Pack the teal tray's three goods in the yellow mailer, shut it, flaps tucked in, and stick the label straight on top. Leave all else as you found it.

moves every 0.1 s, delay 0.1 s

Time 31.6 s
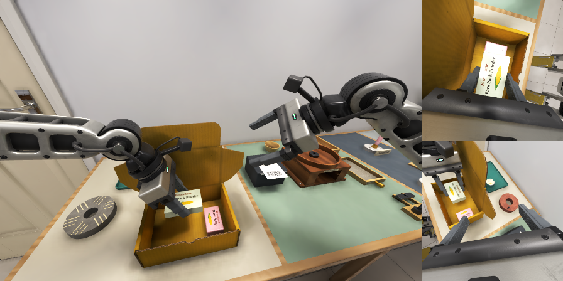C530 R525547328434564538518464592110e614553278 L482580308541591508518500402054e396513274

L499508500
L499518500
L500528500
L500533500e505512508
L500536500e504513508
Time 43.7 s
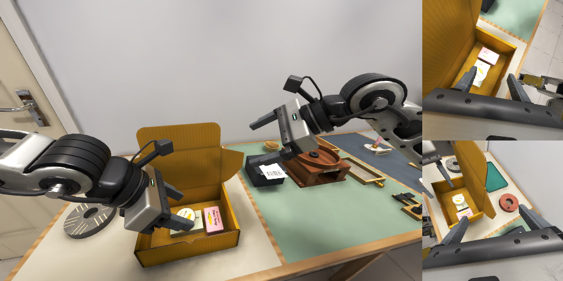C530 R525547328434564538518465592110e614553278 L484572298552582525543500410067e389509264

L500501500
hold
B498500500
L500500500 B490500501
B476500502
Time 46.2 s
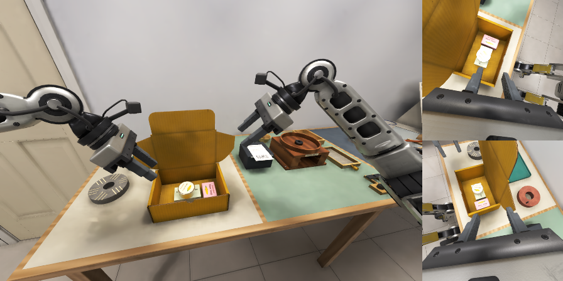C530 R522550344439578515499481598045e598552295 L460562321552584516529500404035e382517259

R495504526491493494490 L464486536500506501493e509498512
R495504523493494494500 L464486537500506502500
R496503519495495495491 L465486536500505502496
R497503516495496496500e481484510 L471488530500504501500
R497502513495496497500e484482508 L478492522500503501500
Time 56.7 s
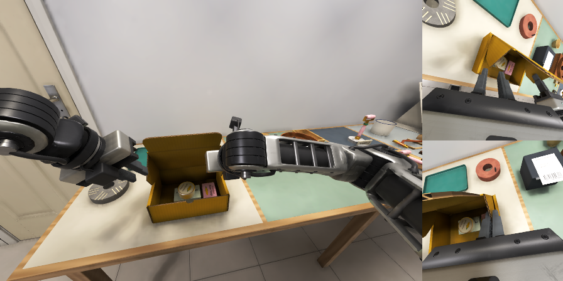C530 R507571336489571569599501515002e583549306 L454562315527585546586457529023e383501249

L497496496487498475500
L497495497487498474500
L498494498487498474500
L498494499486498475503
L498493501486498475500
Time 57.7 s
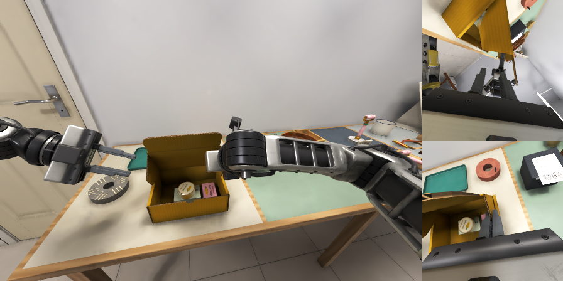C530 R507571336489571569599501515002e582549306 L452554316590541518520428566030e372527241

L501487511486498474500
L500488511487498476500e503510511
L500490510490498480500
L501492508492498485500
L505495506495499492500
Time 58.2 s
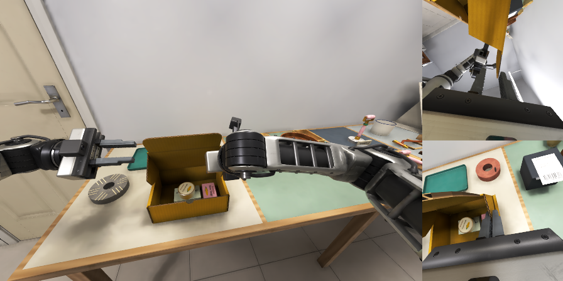C530 R507572336489571569599501515002e582549306 L452548321599504516489443581030e373533246

L510497506497500497496
L517498507497500499500
L520498508497500500495
L517498507497500500500
L512498505498500500495
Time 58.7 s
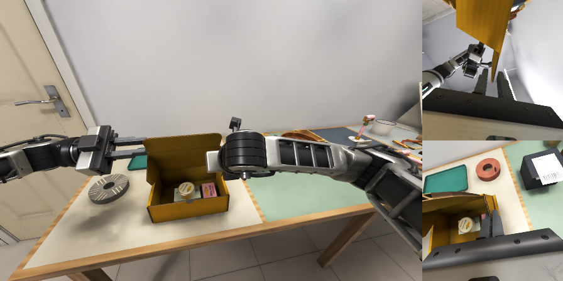C530 R507572336489571569599501515002e582549306 L460546325599500516486449585021e375534251

L506499503
L502500501500499500495
hold
L499500500500500500497
hold
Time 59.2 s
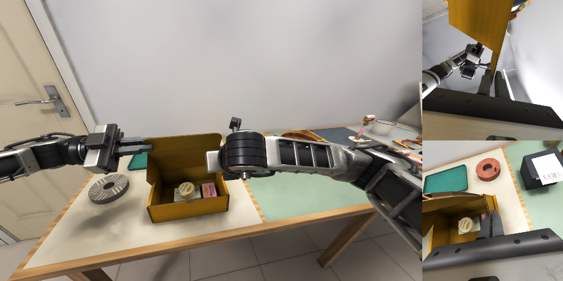C530 R507572336489571569599501515002e582549306 L462546326599500517486450585006e376534253

L500500500500500500497
hold
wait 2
R500500500500500500500
L500500501500500500504
hold
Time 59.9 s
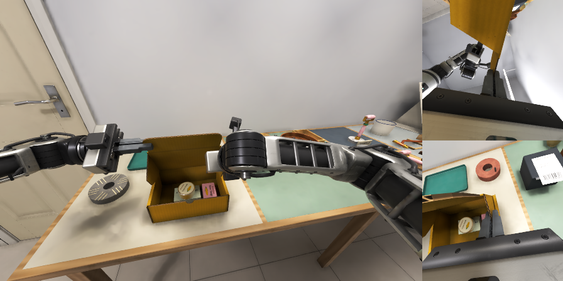C530 R507572336489571569599501515002e583549305 L462546326599500516486450586002e376534253

hold
R500500500500500500516
hold
hold
hold
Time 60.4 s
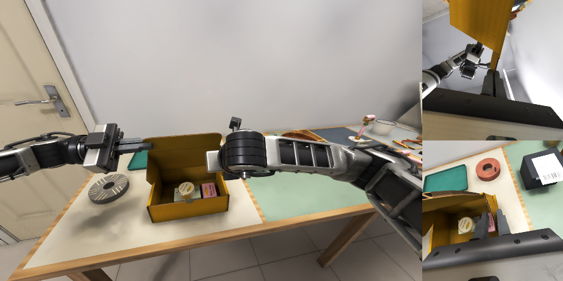C530 R507572336489572569599500515018e582549306 L462546326599500516486450586002e376534253

hold
R501497496499500500500
R501493490e500490502
R502487484e501479503
R504482481500499500497e504471502
R508484488500494500500e516478494
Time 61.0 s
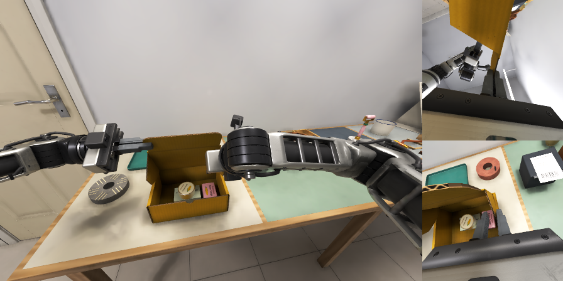C530 R507569333489572568599501515018e583544306 L462546326599500516486450586002e376534253

R512489498500487501500e534490483
R516496508501480502500
R518501515502475502496 L501501499
R518503521502473503500 L501503497506500501500
R515505524502473503500 L502505493513500502500
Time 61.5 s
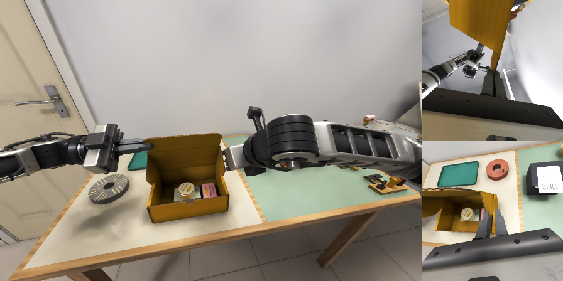C530 R514564332469571564591502542011e602540295 L462546326599500517486450585002e376534253

R508506524503474503500 L502509489522501503500
R500507522503474503497 L503512486529501505500
R492509521502474503500 L503515486533500506500
R486511522502473503500 L502515488534500506500
R482514524503473503500 L502516490534500506500
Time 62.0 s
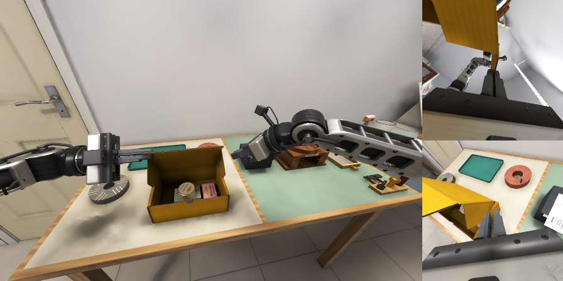C530 R517568344439566543561505579007e612542284 L463551320599500516490419557002e374539249

R480516526503473503500 L501517491534500506500
R480516526503473502500 L501518492534500506500
R480516526503473502497 L501518494534500506500e500511496
R482515523503474503500 L501518496534500506500e500509497
R485514519503475503500 L500517498534500506500
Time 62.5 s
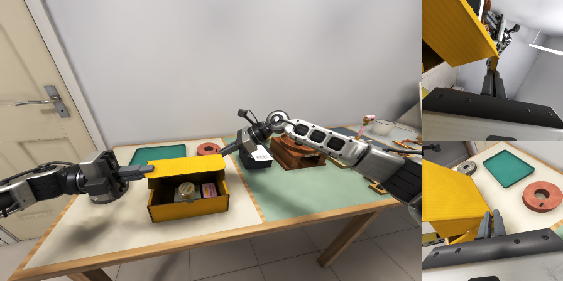C530 R507576358422561509514503599005e595551298 L464559315599500516500400498002e373546245

R484516513502482502500 L500517499534500506500
R481519508501492501500 L500517500533500506500
R480522501501498500500 L500516502533499506500
R480523495 L499515503533499506500
R482520493 L499512504529500505500
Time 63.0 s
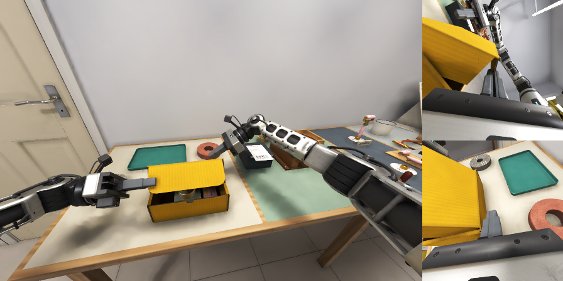C530 R497585363420558489487500599000e576555306 L464568315599500516510420440002e375553245

R487515494 L499509503522500504500
R493508497 L500505499508500501500
L501502495493500499500
L502500491483500497500e496492496
R500500500 L502500488478500496500
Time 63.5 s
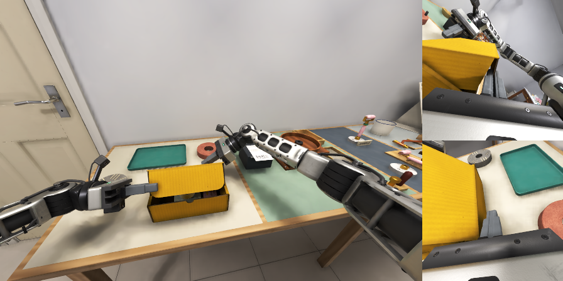C530 R491592361420559489487500599000e574559306 L464572315599500516513438422002e375556245

L502500488476500496500
L502501489478500496500
L502502490481500497500
L501503492484501497500
L501503494489501498500
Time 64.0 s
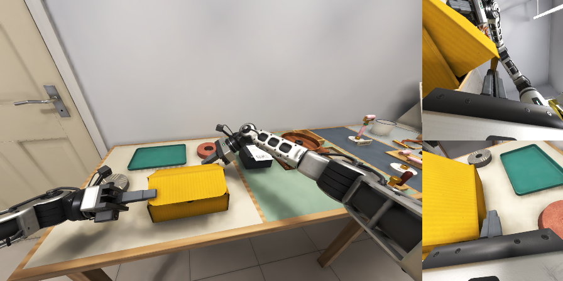C530 R491592361420559489487500599000e574559306 L465572309599500517508412453002e373552241

L501503496493500499524
L500501498495500499500
L500497500497501499526
L499494502496500500500
L499492503494500500514
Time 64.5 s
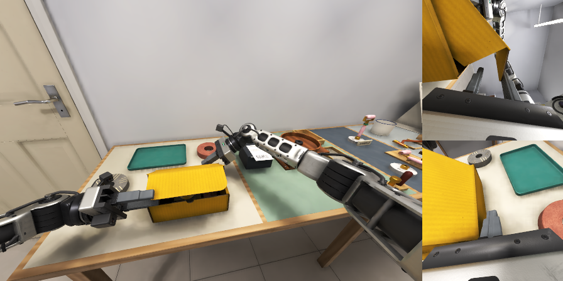C530 R491592361420559490487500599000e574559306 L465573307599499516505406466046e373552241

L496490503494500499500
L492490503494500498500
L484492502494500499500
L478493500495500499500
L477495499496500499500
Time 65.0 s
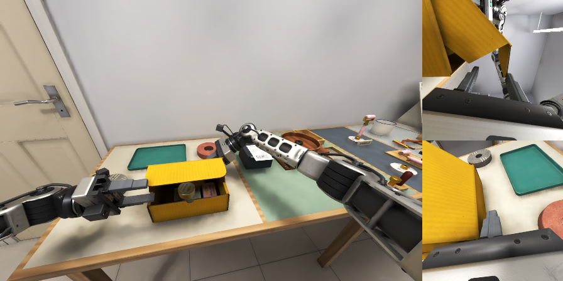C530 R491592361420559490487500599000e574559306 L461568309599500516504403477060e372549240

L479496498
L487497499499500500500
hold
L500500500
hold
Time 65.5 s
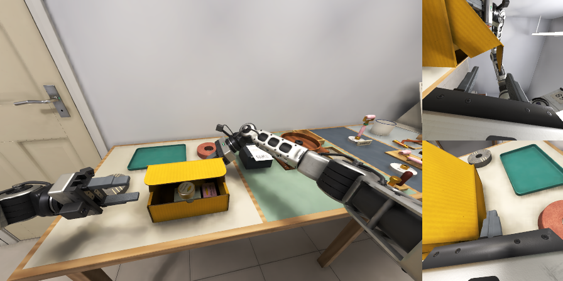C530 R491592361420559490487500599000e574559306 L453566308599500516503402481060e371547235

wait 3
L501501499
hold
L500500500
hold
hold
R501500497 L502494500501499506487
R502500495 L504488501503497512463
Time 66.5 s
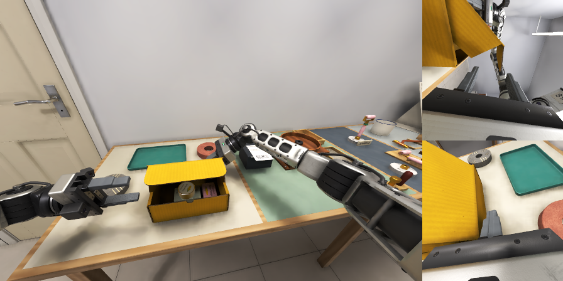C530 R491592361420559489487500599000e574559306 L453566308599501517504402481060e371547235

R502500494 L507480501505496518500
R502500495 L510476502505495523475
R501500496 L516476503506495525500e499475505
L522480505506494525500e503473514
L528490507506494525500
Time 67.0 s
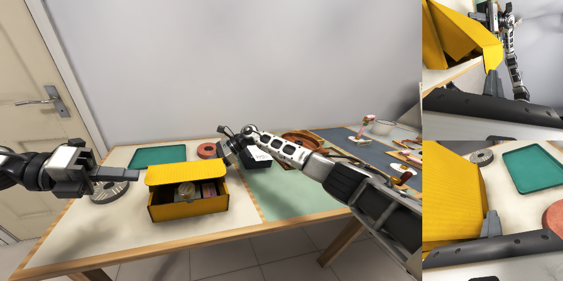C530 R492592358420559490487500599000e577560305 L459555309590536526542413474000e370537234

L533498508506494524500
L539502509506494522500
L543503509505494522500
L544503510505495522500e543448551
L544503510506495521500
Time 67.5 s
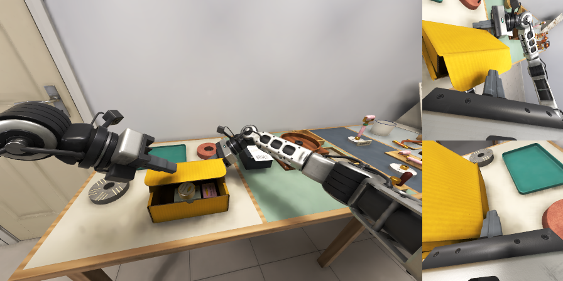C530 R492592358420559489487500599000e577560305 L480555313564566539577443471000e379518255

L543502510506494521500
L540503509505494520500
L527508505503496513500
L513514502501499506500
L504517500e510501507
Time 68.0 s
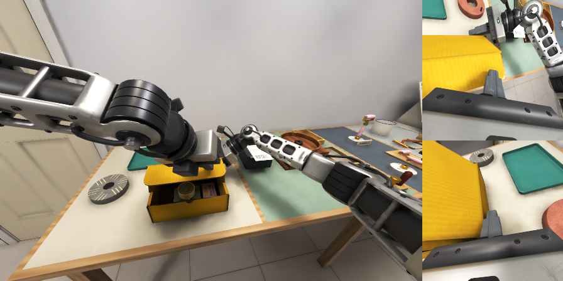C530 R491592358420559489487500599000e577559305 L499557317536579550593473475000e409497275

L502518498
L501517498
L500516500
L500515502
L500514502
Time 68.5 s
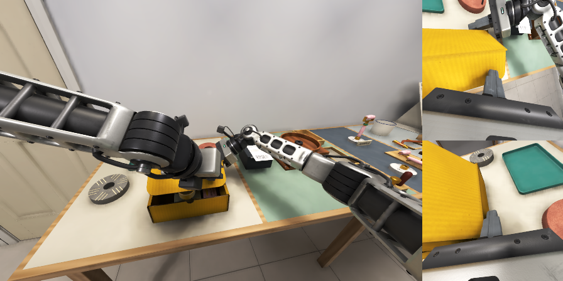C530 R492592358420559490487500599000e577560305 L500566317536579550593474474000e412500278

L499513503
L499511503
L499511505
L499511506
L499510507e503504503
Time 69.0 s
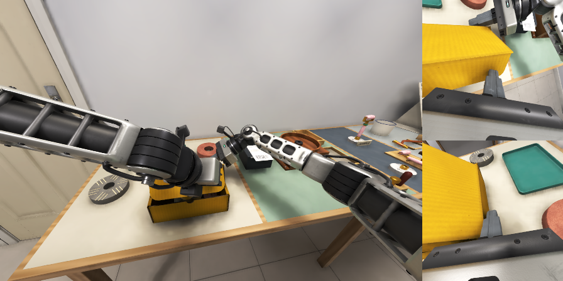C530 R492592358420559490487500599000e577560305 L499572318536579550593474474000e413504281

L498510508e503503502
L498508508
L498508508
L499508505
L500509502
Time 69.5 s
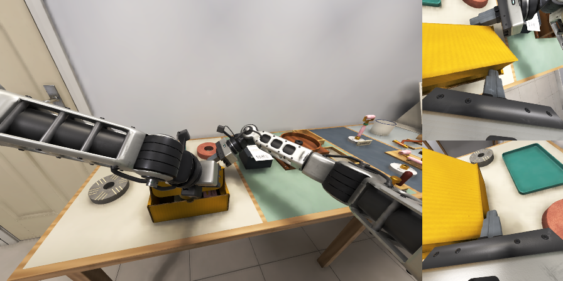C530 R492592358420559490487500599000e577559305 L499576321536579549593474474000e413505282

L500509499
L500510499
L500510499
L500509499
L500507499
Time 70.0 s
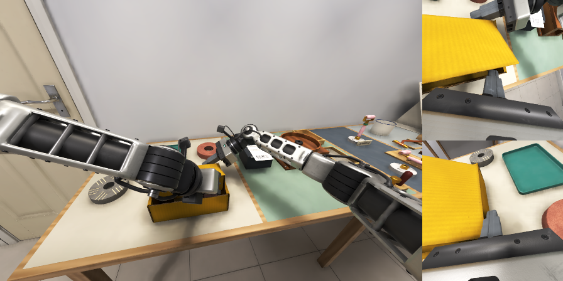C530 R492592358420559489487500599000e577559305 L499581320536579550593474474000e414509284

L500505499
hold
hold
hold
L500499497
L500496492
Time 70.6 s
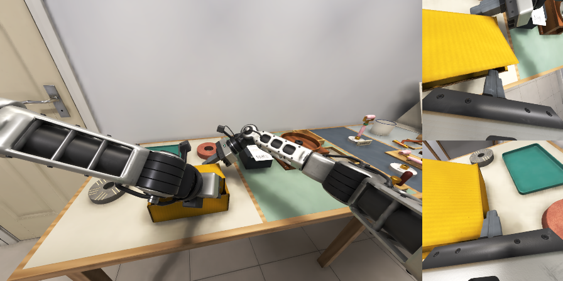C530 R492592358420559489487500599000e577559305 L499582319536579550593474474000e414510284

L498486492e498488494
L495476494e494481489
L492467497e489477483
L489464502
L485471512
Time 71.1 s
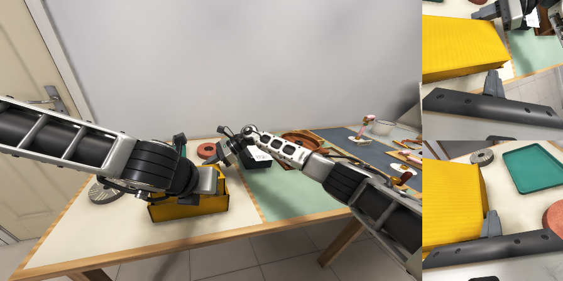C530 R491592358420559489487500599000e577559305 L497573316536579550593474474000e411503280

L481483523
L480497530
L482507530
L489517515e496510503
L497522499e500507504
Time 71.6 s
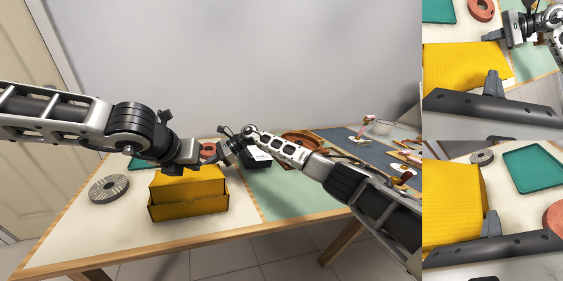C530 R492592358420559489487500599000e577559305 L488566327536579549593474474000e403504275

L501522491
L502519491
L501518492
L501518494
L501518495
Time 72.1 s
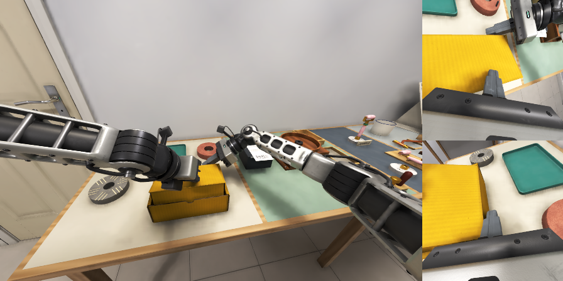C530 R492592358420559490487500599000e577559305 L488577325536579550593474474000e403508278

L501518496
L501515497e501507504
L501512498e501504503
L500508498
L500506499
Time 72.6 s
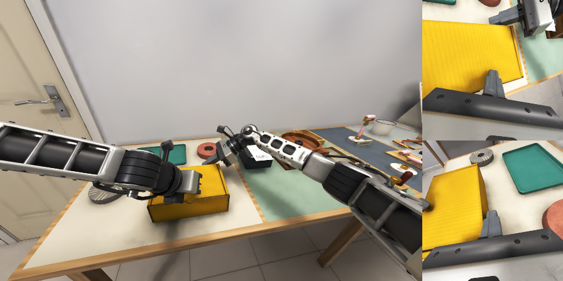C530 R492592358420559490487500599000e577559305 L488585323536579550593474474000e404513280

hold
hold
hold
R502491503 L500493497
R505481506 L499484495500500500510
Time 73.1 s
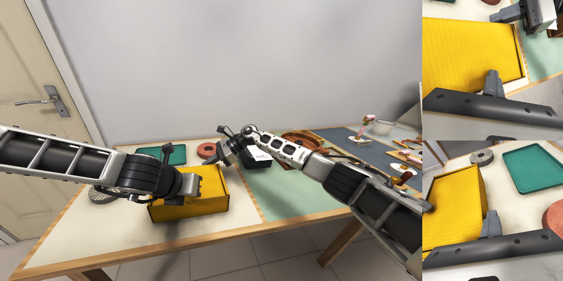C530 R492592358420559489487500599000e577559305 L488586323536579550593474474000e404514280

R512472506 L492476499500498502507
R516470503499501501507 L483476505500497504500e495478486
R515479499493507505500 L472480513500496506506
R512491494487513509506 L463486518500495508512
R515497490485516511500e533509480 L460488520500494509500
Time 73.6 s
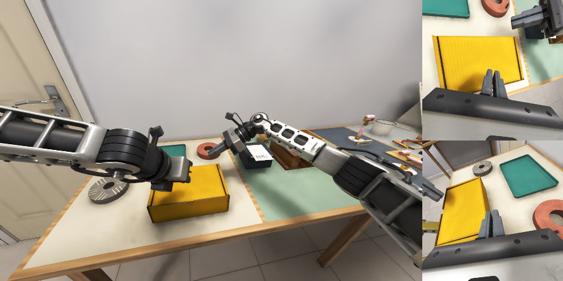C530 R498579360416554491494507600010e582555305 L479575326528581551596480479015e401505274

R519497487485516512504 L460488520500494509507
R521498485485516512500 L460488520501494509500
R521499485485516511504 L461489520501494508503e495493490
R521498486485516511500 L468490516500495507500
R522498486485516512505 L476492512500497506500
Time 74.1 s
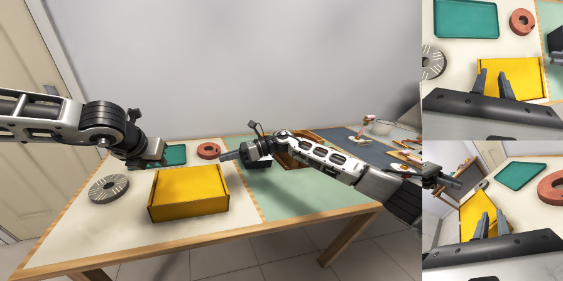C530 R509578352406534507520535591018e600560291 L458569336509584554599496489026e396502268

R521499488484515512500 L487496506500498503500
R520499490484515512504
R520499492485516512500 L500500500
R520501493485516511503
R521502496485516511500
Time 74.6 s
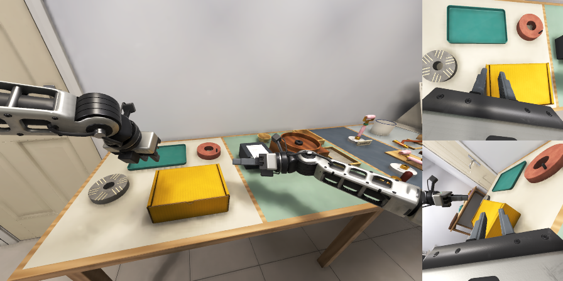C530 R520577346406518528533565568030e613560275 L453567339505584554600500492026e395501266

R523503498485516511500
R526505500485516511500
R527506503486516512500
R528508506486516512500
R529510509485516511500
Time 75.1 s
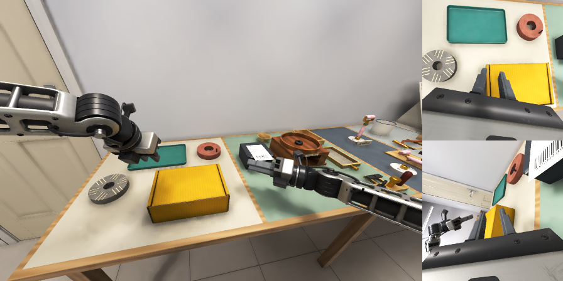C530 R533580346415510552532587536030e620557261 L453567338505584554600500492026e395501266

R528510511485515511500
R527510512485516512500
R527511513485516512500
R526511512485516511500
R522509510488513509500
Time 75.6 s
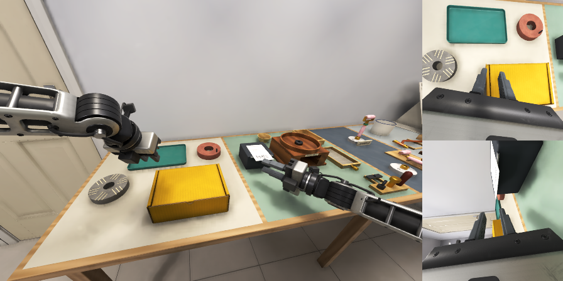C530 R549585352432511572518598502030e622560253 L453567338505584554600500492026e395501266

R516506506491510507500
R509503504495506504500
hold
hold
hold
R498500505
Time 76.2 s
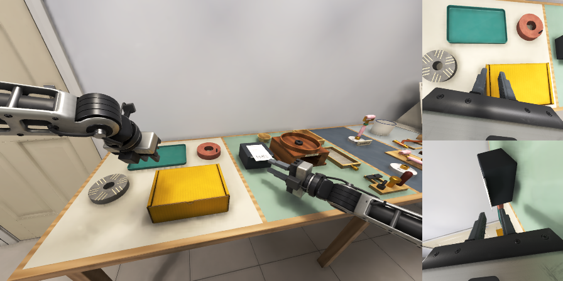C530 R555587355440514579508599489030e621562250 L453567338505584554600500492026e395501266

R497500510500500500496
R496501515
R495501518500500500497
R495500517
R497500514500500499494
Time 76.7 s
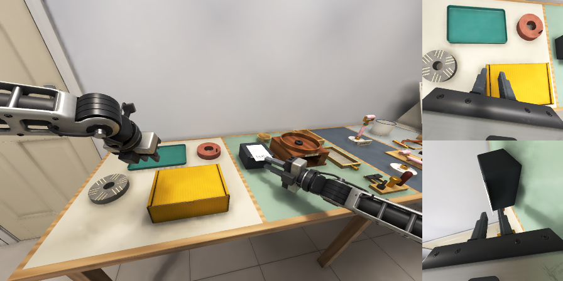C530 R553588361440514579508599489023e620563256 L453567338505584554600500492026e395501266

R498501510
R498501507500500500495
R499500504
hold
R500500500
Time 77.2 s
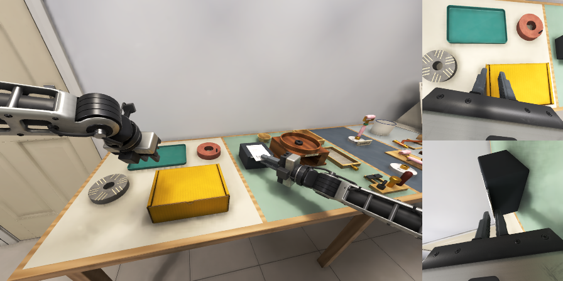C530 R552588366440514579508599489012e618563261 L453567338505584554600500492026e395501266

R500500500500500500496
hold
R500500500500500500497
hold
hold
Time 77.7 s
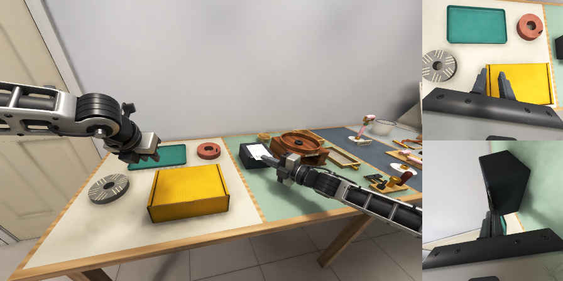C530 R552587366440513579508599489000e618563261 L453567339505584554600500492026e395501267

hold
hold
hold
hold
hold
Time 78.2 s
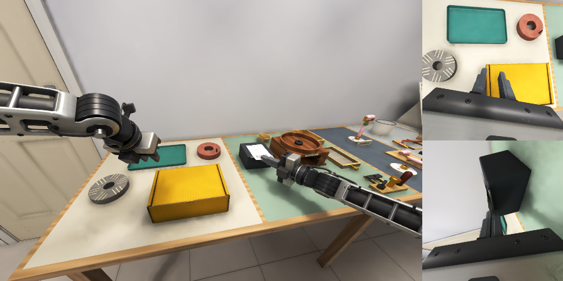C530 R552587366440513579508599490000e618563261 L453567339505584554600500492026e395501266

hold
hold
hold
hold
hold
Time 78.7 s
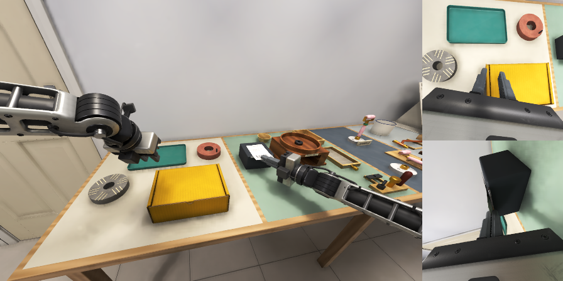C530 R552587366440513579508599490000e618564261 L453567339505584554600500492026e395501266

hold
hold
hold
hold
hold
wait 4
